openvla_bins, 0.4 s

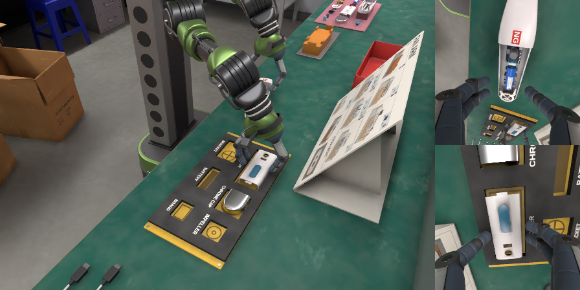R 103 43 820, 0 75 66, -87 -33 38, 56, tips 0 -36 144, 12 38 147, -12 37 147. L 130 -183 1009, -18 87 45, 95 27 -14, 57, tips 0 38 145, 12 -37 146, -12 -37 147. Base. Camera 603, 0 -75 -66

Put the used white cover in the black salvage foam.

128 114 116 128 128 128 120 128 128 128 128 128 128 128 126 128 128 128 128 128 128 128 117 128 128 128 128 128 128 128 128 128 128 128 128
